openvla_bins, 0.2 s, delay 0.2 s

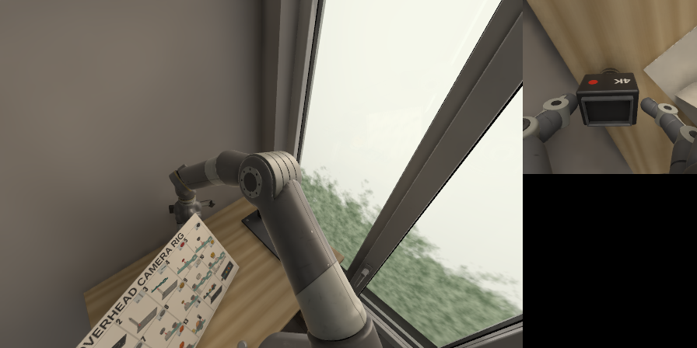R -298 230 885, -16 76 63, 28 64 -71, 84, tips 0 -54 176, 30 125 157, 0 52 178, -30 125 157. Base. Camera 830, 0 -76 -65

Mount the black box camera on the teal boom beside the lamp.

128 128 128 128 128 128 114 128 131 128 128 128 128 128 125 128 128 128 128 128 128 128
